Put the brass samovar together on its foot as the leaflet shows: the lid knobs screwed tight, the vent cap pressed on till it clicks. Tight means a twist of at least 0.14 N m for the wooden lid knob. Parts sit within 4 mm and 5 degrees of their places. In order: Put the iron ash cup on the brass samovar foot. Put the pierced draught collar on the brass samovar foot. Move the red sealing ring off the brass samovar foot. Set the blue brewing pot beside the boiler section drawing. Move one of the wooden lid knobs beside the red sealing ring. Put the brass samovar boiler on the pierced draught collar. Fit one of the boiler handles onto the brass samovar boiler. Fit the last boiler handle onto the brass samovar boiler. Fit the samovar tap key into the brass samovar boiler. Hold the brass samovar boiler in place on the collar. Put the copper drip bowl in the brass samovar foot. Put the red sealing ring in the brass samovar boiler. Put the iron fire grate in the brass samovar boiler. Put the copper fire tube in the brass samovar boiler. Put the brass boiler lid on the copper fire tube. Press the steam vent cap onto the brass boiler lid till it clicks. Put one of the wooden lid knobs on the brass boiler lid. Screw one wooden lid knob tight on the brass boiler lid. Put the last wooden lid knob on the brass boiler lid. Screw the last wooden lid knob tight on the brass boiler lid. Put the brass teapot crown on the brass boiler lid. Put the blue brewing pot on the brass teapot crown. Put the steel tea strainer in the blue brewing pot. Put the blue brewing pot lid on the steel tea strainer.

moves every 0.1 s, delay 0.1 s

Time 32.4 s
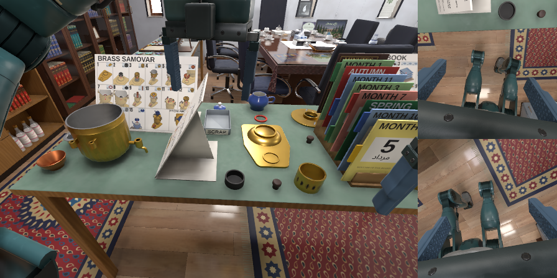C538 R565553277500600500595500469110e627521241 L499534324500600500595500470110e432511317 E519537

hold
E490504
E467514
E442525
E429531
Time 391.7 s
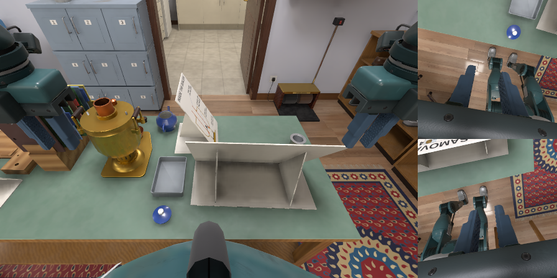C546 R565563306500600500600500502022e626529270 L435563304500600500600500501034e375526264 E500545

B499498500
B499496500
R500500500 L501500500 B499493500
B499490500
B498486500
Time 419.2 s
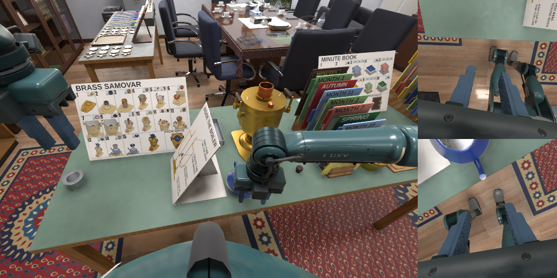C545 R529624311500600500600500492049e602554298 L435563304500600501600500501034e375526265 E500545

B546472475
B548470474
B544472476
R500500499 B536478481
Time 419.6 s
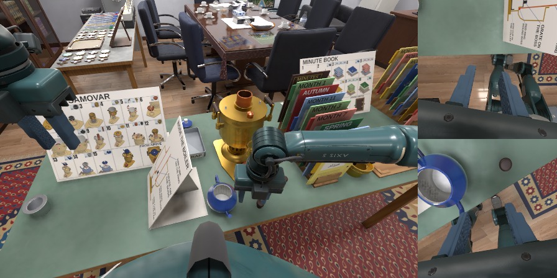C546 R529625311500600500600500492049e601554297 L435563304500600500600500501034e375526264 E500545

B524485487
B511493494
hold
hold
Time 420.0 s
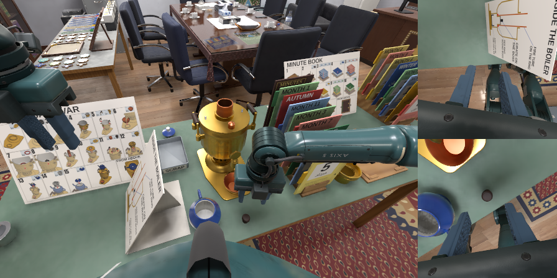C546 R529625310500600500600500492049e601554296 L435563304500600500600500501034e374526263 E500545

hold
hold
hold
hold
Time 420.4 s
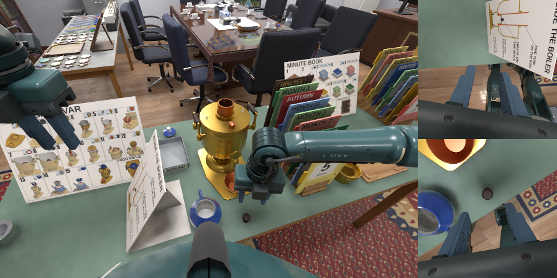C546 R529625311500600500600500492049e601554297 L435563304500600500600500501034e375526264 E500545

hold
R500506500
R500512500
R500521499
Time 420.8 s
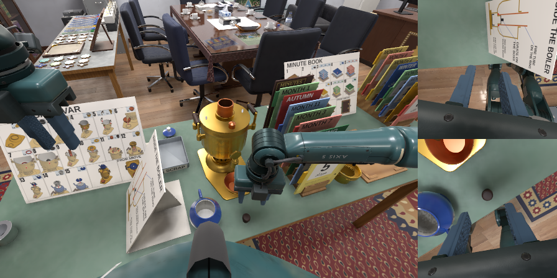C546 R529626310500600500600500492049e601555297 L435563304500600500600500501034e375526264 E500545

R500527500
R500524500
R501516500
R500508499
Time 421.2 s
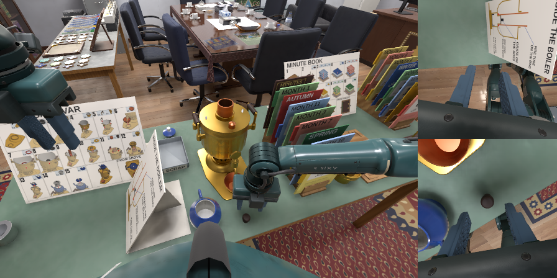C546 R529636310500600500600500492049e600560296 L435563304500600500600500501034e375526264 E500545

R500503500
hold
hold
R500504499
R500509498
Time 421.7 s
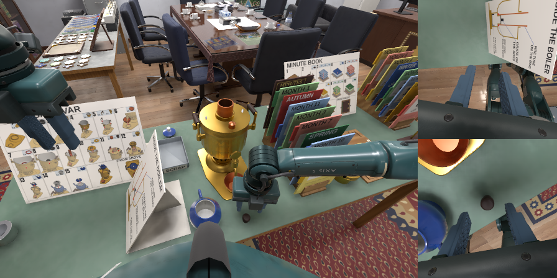C546 R529637310500600500600500492049e599561296 L435563304500600500600500501034e375526264 E500545

R499517496
R499522496
R499523498
R500521500
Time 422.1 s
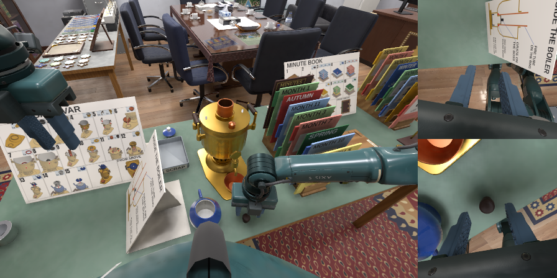C546 R529644309500600500600500492049e598564296 L435563304500600500600500501034e375526264 E500545

R500516500501499500500
R500511499
hold
hold
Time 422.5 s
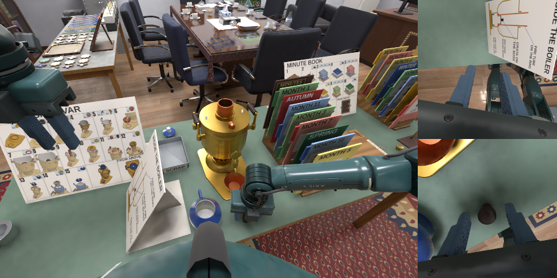C546 R529651309500600500600500493049e597568295 L435563304500600500600500501034e375526264 E500545

hold
R500500500500501500460
R500500500500501500460
R500500500500500500460
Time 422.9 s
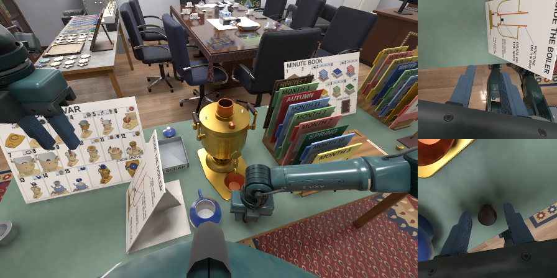C546 R529651309500600500600500492041e597568295 L435563304500600500600500501034e375526264 E500545

R500500500500500500463
hold
hold
R500498500
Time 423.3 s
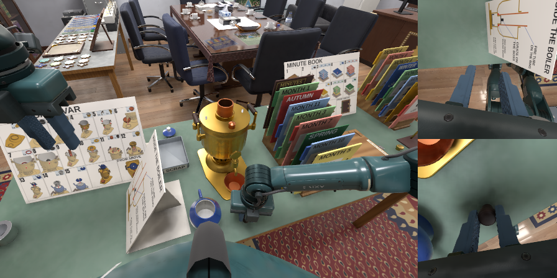C546 R529651309500600500600500492023e597568295 L435563304500600500600500501034e375526264 E500545

R500494500
R500487500
R500480500
R500476500
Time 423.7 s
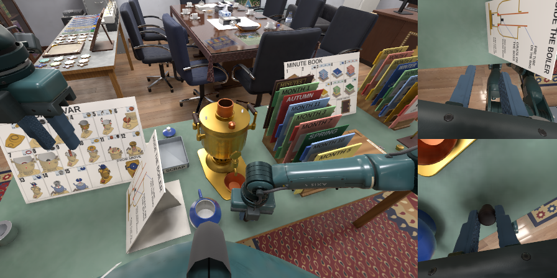C546 R529646309500600501600500492023e598565296 L435563304500600500600500501034e375526264 E500545

R500475500
R500478500
R500484500
R500491500
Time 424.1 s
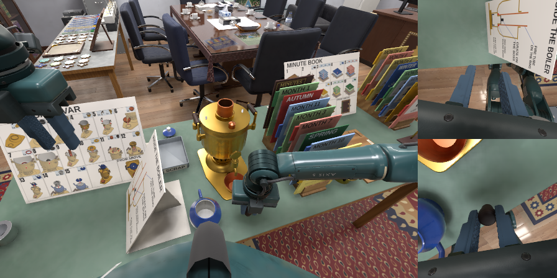C546 R529637309500600501600500492023e599562296 L435563304500600500600500501034e375526264 E500545

hold
hold
hold
R502495503
R505489507
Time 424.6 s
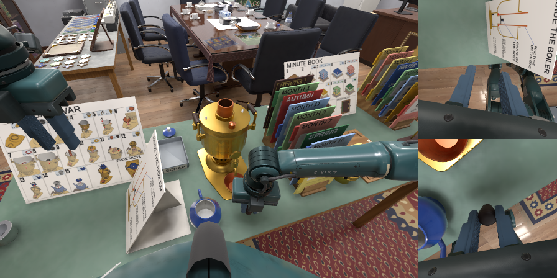C546 R529636309500600500600500492023e600561296 L435563304500600500600500501034e375526264 E500545

R510479514
R515470519
R518463524
R519460525
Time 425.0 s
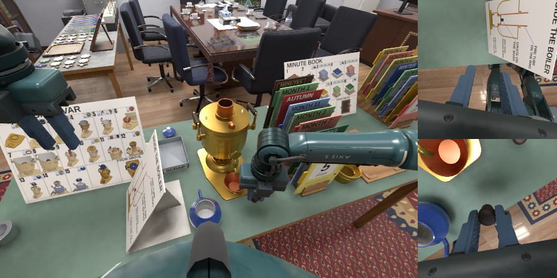C546 R534626316500600501600500492023e603556295 L435563304500600500600500501034e375526264 E500545

R519459526499500500500
R520458526
R520458526e506477497
R519459527
